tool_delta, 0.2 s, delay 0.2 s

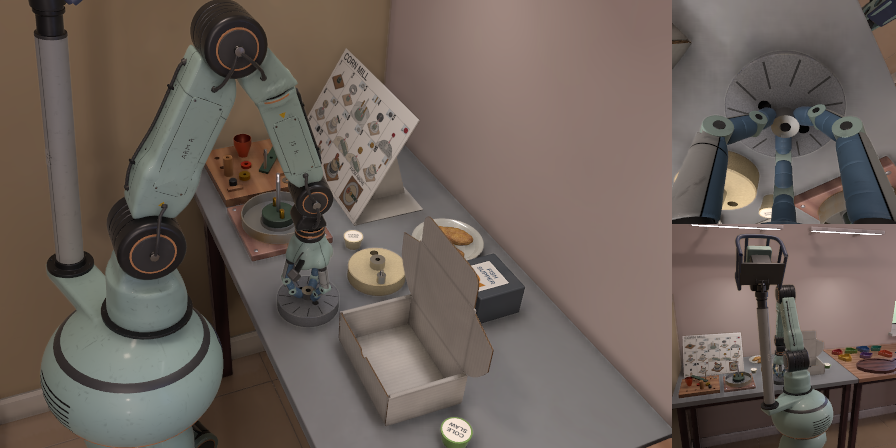R -21 1039 1146, 0 100 1, -67 0 74, 19, tips 0 -17 146, 16 10 147, -15 8 146. Base. Camera 1082, 2 60 80, 100 -3 0

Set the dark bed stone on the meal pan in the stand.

R501500489500500500485t500526485i467479474m531484477
